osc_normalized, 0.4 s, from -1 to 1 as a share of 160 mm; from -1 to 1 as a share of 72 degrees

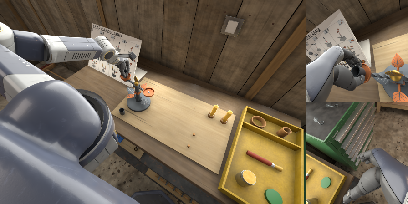R 288 -406 205, 51 47 -72, 33 -88 -34, 96, tips 15 -12 123, 21 106 124, 4 106 125, -13 107 122, -28 104 102. L 440 556 188, -1 0 -100, -86 -51 1, 20, tips 18 -29 124, 24 -64 125, 5 -65 125, -10 -43 56, -22 -42 51. Base. Head 41 51. Camera 89 50 690, 47 41 -78, 66 -75 0

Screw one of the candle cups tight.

[0.000, 0.002, 0.001, 0.000, 0.000, 0.000, -1.00, 0.000, 0.000, 0.000, 0.000, 0.000, 0.000, 0.000, 0.000, 0.000, 0.000, 0.000, 0.000, 0.000, 0.000, 0.000, 0.001, 0.006, 0.004, 0.001, 0.000, -0.311, 0.89, -0.012, -0.003, -0.003, 0.000, 0.000, 0.000, 0.000, 0.000, 0.000, 0.000, 0.000, 0.000, 0.000, 0.000, 0.000, 0.000, 0.000, 0.000, 0.000, 0.000]
